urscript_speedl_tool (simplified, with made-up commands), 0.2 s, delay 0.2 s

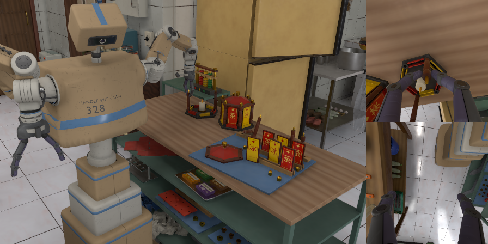R -436 547 975, 0 100 0, 74 0 68, 126, tips 0 -74 146, 0 74 147. L 42 665 2046, 0 100 -1, -46 1 89, 16, tips 0 16 145, 0 -16 146. Base. Camera 790, 0 38 92, 100 -1 0

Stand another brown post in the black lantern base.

right: speedl(in_tool([0.000, 0.000, 0.000, 0.00, 0.00, 0.00]), a=5)
right: rq_move(0)
right: set_thumb([0.000, 0.000, 0.000])
right: set_index([0.000, 0.000, 0.000])
left: speedl(in_tool([0.000, -0.002, -0.088, 0.00, 0.00, 0.00]), a=5)
left: rq_move(196)
left: set_thumb([0.000, -0.007, 0.005])
left: set_index([0.000, 0.003, 0.005])
set_base([0.000, 0.000, 0.00])
